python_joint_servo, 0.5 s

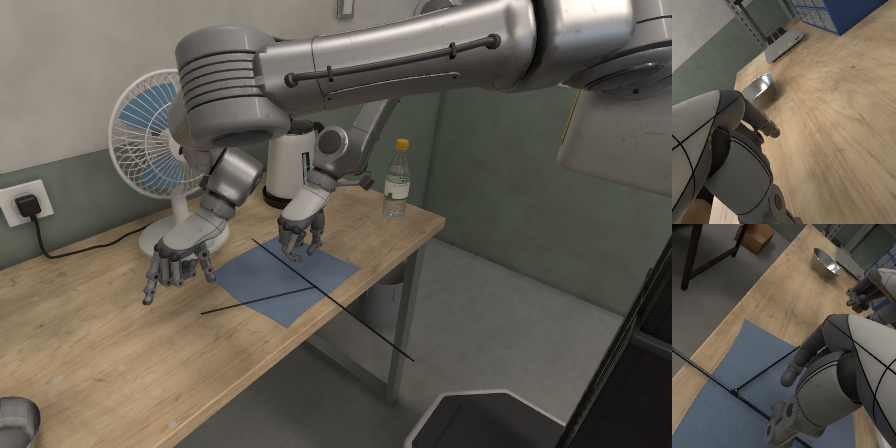R joints 91 -1 -128 71 8 3 96, 497 268 61, 0 0 -100, 5 100 0, 7, tips 17 34 122, 18 67 124, 6 47 80, -11 43 71. L joints 61 59 -87 76 -130 89 -47, 593 494 66, -1 17 -98, 3 -98 -17, 73, tips 9 10 133, 16 -112 134, 6 -47 80, -11 -43 71. Torso joints 828. Camera 20 756 550, 54 -67 -51, -76 -65 4
right.servo_j([1.596, -0.021, -2.233, 1.240, 0.143, 0.054, 1.675])
right.gripper.move(0.007)
right.move_thumb(0.017, 0.034, 0.122)
right.move_index(0.018, 0.067, 0.124)
right.move_middle(0.006, 0.047, 0.080)
right.move_ring(-0.011, 0.043, 0.071)
left.servo_j([1.071, 1.025, -1.527, 1.329, -2.272, 1.558, -0.813])
left.gripper.move(0.073)
left.move_thumb(0.009, 0.010, 0.133)
left.move_index(0.016, -0.112, 0.134)
left.move_middle(0.006, -0.047, 0.080)
left.move_ring(-0.011, -0.043, 0.071)
torso.move(0.828)

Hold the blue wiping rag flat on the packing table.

right.servo_j([1.481, -0.029, -2.207, 1.219, 0.121, -0.043, 1.649])
right.gripper.move(0.003)
right.move_thumb(0.017, 0.036, 0.121)
right.move_index(0.018, 0.064, 0.123)
right.move_middle(0.006, 0.046, 0.080)
right.move_ring(-0.011, 0.043, 0.070)
left.move_index(0.016, -0.112, 0.135)
left.move_ring(-0.011, -0.044, 0.071)
